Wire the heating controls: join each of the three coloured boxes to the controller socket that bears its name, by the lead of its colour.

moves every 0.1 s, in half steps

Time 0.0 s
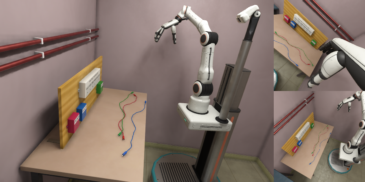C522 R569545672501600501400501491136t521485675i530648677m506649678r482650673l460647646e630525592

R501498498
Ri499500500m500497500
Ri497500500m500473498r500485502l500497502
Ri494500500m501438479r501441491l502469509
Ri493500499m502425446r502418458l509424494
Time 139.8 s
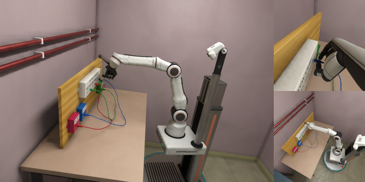C522 R441631620454589506512500599007t524546655i525586657m509563593r486560581l469558574e573584577

Rt500499500m500498510r500496506l501497508
Rm499500508r500498508
Rm499500503r500500505l500501504
Rm500500503r500501505l501500502
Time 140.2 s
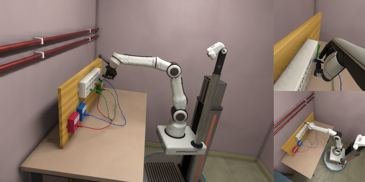C522 R441631620454589506512500599008t524546655i525588657m509561602r486558590l469557581e573583576

Rm500500503r500500503l501499504
Rr500500503
Rm500501502r500499502
R506492500t500495500i500504500
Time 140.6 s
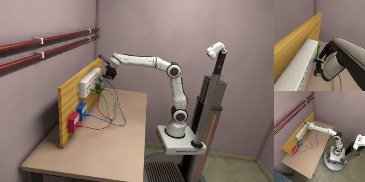C522 R441631620454589506512500599008t524546655i525589657m509561605r486557593l470555585e573583576

R522476499t499489500i499509499
R539456497t498485503i498513503
R557438495501500504500t495487510i497511508
R570430494501500509500i498508509
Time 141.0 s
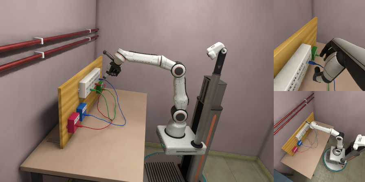C522 R450621619452587506512500599033t521529662i522604663m509562605r486557594l470555585e581581576

R581432493502500518500t497497505i499505506
R587438493502500524500t499499501
R588444491502502529500t500499501
R577454492503502527500t502499501
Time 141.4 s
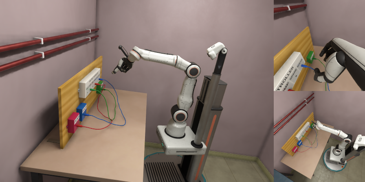C522 R468608617436576508513500599037t519527665i521607667m509562605r486557594l470555585e606579575

R559466496503500520500t502499501
R537478498500500513500
R517490500
hold
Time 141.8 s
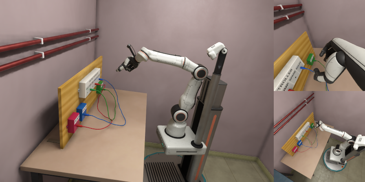C522 R474604617430571508512501599037t521526666i521607667m509562605r486557594l470555585e619581574

R498500499501500498500
hold
hold
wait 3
R498500499
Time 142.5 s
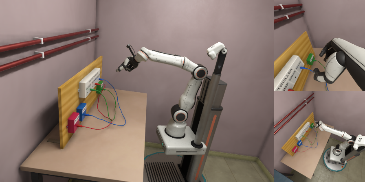C522 R474604617430571509512500599037t521526666i521607667m509562605r486557594l470555585e619581574

hold
hold
hold
hold
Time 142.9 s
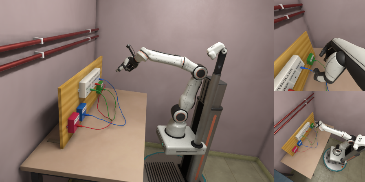C522 R474604617430571509512500599037t521526666i521607667m509562605r486557594l470555585e619581574

hold
hold
hold
hold
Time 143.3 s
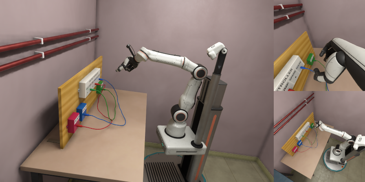C522 R474604617430571509512500599037t521526666i521607667m509562605r486557594l470555585e619581574

done
